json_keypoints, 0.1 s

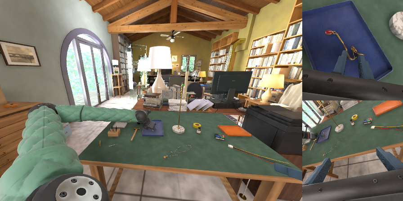R 581 -67 204, 50 73 -46, 72 -65 -24, 110. L 633 584 27, 64 8 -76, 12 -99 0, 27. Camera 122 70 490, 66 69 -29, 72 -69 0
{"right": {"points": [521.1, -155.2, 259.9, 534.0, -25.4, 219.9, 628.1, -109.5, 188.8]}, "left": {"points": [556.0, 574.6, 119.1, 635.6, 560.7, 27.4, 630.0, 606.9, 27.3]}}

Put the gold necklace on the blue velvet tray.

{"right": {"points": [521.0, -155.2, 259.8, 534.0, -25.3, 219.9, 628.1, -109.4, 188.8]}, "left": {"points": [555.8, 574.4, 119.0, 635.4, 560.6, 27.3, 629.8, 606.7, 27.3]}}
